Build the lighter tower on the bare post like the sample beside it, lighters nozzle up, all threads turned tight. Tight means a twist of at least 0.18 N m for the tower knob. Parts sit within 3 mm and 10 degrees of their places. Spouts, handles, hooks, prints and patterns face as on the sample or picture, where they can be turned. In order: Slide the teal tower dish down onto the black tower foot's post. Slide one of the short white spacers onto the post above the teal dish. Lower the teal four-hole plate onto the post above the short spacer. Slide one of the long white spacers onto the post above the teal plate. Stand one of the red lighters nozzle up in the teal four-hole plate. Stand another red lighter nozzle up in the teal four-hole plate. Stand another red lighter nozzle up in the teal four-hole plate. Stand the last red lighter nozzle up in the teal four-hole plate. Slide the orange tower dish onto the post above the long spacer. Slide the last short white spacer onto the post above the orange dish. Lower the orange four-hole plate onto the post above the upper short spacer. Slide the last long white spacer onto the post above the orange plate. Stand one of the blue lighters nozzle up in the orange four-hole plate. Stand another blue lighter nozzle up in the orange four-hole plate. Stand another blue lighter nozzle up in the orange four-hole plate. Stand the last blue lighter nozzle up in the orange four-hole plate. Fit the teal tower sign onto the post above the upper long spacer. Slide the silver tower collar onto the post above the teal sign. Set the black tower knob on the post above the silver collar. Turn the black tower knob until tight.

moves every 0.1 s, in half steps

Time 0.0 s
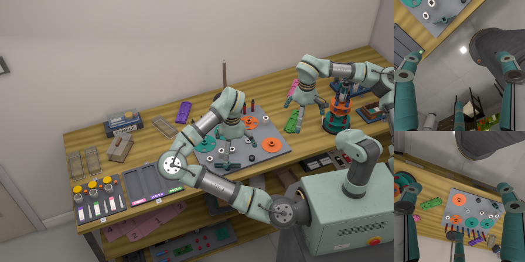C547 R585779522500600500401500484142t500418647i571541647m429541647e653735512 L515775481500600499599500516142t500582647i571459647m429459647e466742438

R502498498 L502498498
R502494498 L502494498
R502484498e498488500 L502484498e502486502
R502468498e498472502 L504468498e502470504
R504452496e498456502 L504452498e502454504
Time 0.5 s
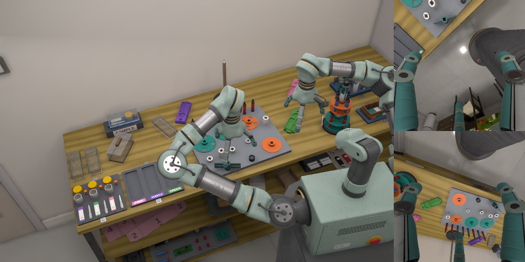C547 R585777522500600500401500484142t500418647i571541647m429541647e653732512 L515773481500600499599500516142t500582647i571459647m429459647e466739438

R504442496e498448500 L504440496e502446504
R504438496e496446498 L502436496e502444502
R502440498e496446498 L502438498e502446502
R502446498e496450500 L502446498e502450504
